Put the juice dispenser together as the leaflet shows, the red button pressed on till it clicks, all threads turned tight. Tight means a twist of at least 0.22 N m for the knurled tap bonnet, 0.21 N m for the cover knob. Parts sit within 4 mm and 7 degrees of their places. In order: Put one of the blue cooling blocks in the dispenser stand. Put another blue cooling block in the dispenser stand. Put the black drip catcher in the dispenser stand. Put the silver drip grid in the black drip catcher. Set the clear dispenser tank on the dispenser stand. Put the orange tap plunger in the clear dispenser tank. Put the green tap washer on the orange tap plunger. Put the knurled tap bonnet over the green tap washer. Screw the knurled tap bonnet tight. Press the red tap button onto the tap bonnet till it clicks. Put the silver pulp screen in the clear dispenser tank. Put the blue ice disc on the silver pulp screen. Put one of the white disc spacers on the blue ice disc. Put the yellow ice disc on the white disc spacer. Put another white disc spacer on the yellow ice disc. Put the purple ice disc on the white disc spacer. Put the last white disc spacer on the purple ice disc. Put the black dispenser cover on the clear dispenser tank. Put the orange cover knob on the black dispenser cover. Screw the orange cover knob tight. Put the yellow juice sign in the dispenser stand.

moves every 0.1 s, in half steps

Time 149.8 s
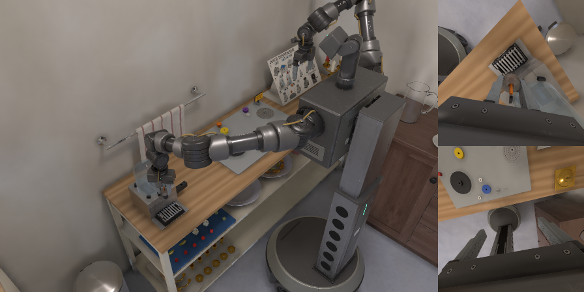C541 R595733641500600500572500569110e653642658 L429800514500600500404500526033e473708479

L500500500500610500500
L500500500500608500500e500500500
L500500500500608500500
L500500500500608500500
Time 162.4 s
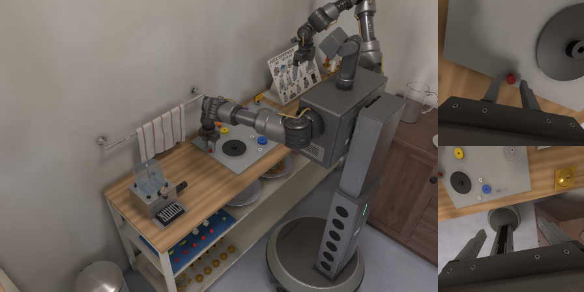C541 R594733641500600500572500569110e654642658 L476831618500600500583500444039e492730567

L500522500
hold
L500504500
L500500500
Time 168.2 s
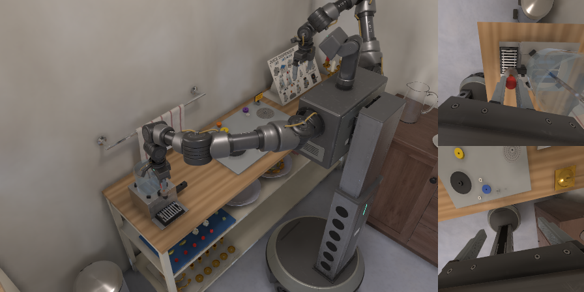C541 R594733641500600500572500569110e654642657 L428790514500600500447500585021e473703478

L500512500
hold
hold
hold
L499508502
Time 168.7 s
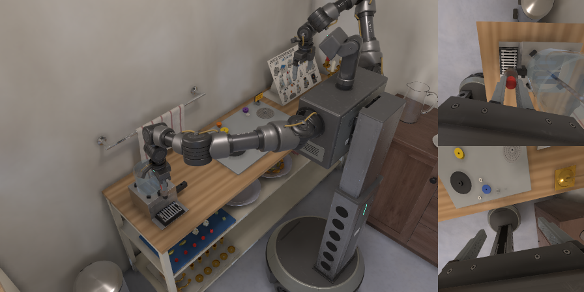C541 R594733641500600500572500569110e654642657 L428792514500600500447500585021e473704478

L497516505
L496522507
L492528509
L487532508
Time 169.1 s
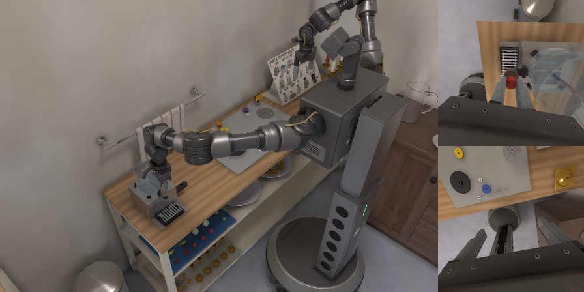C541 R596733641500600500572500569110e653642658 L429793514500600499447500585021e473705479

L486536510
L485532512
L487524513
L491512511
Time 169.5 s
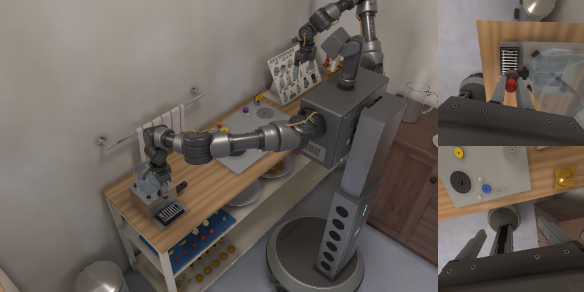C541 R596733640500600500572500569110e653642658 L428795514501600499447501585022e472706480

R492502504 L494502506
L496496502
R496500502 L500494500
L501494498
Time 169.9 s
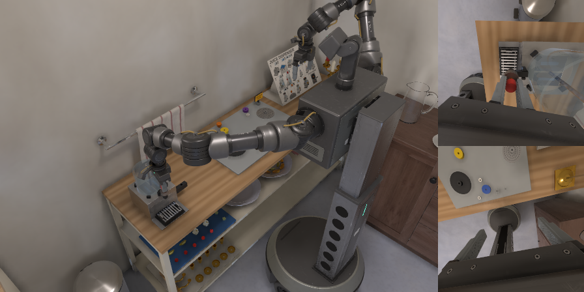C541 R595733641500600500573500569110e654642658 L428794514501600499447501585021e473705479

hold
R501500498 L501496498
R500500500 L501496498
hold
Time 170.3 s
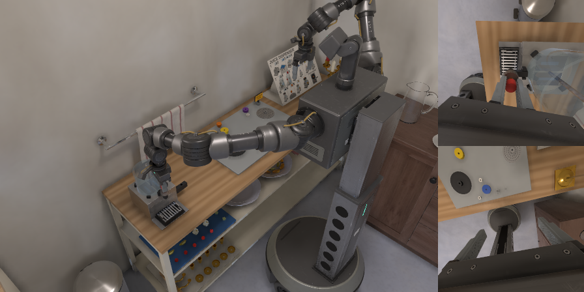C541 R594733641500600500573500569110e654642657 L428794514500600500448500585021e473705478

hold
L502498501
L501498503
hold
L502496501
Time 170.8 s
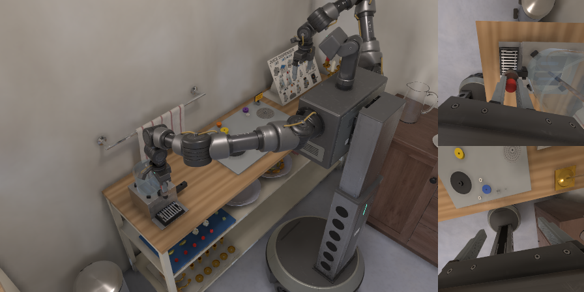C541 R594733641500600500572500569110e654642657 L428794514500600500447500585021e473705478

L500496500
L500496500
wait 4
L502502501
L502506501
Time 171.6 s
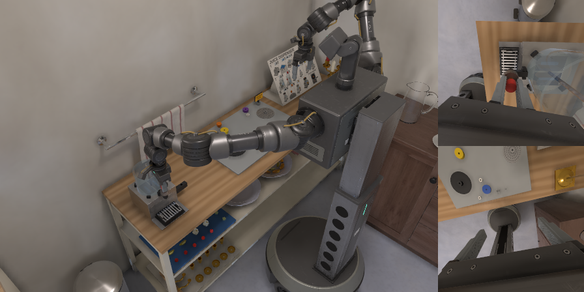C541 R594733641500600500572500569110e654642657 L428794514500600500447500585021e473705478

L500506500
hold
hold
R500500500
L500502500500500500510
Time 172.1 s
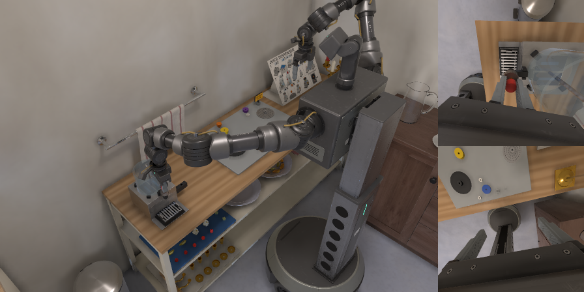C541 R595733641500600500572500569110e654642658 L428794514500600500447500585021e473705478

R500500500
hold
hold
L501496498
